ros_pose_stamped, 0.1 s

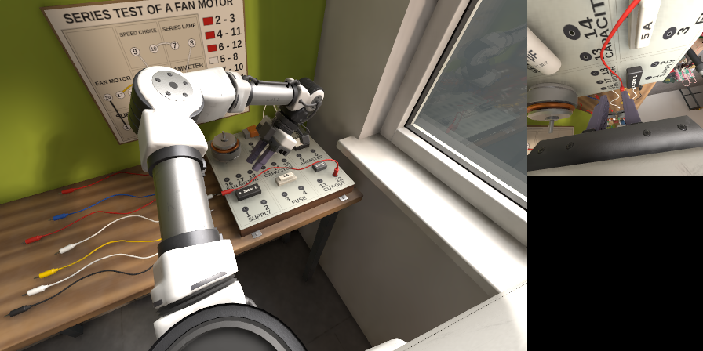R 694 -170 104, -10 68 -73, -99 -14 1, 24. Base. Camera 244 -28 566, 63 -24 -74, -35 -94 0
pose: {position: {x: 0.6938, y: -0.1703, z: 0.1037}, orientation: {x: -0.700, y: 0.612, z: 0.279, w: 0.240}}
gripper: {position: 0.0240}
base: {forward: 0.0000, left: 0.0000, turn_left: 0.000}

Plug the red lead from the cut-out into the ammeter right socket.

pose: {position: {x: 0.6871, y: -0.1522, z: 0.1007}, orientation: {x: -0.672, y: 0.641, z: 0.270, w: 0.255}}
base: {forward: 0.0001, left: 0.0000, turn_left: 0.000}
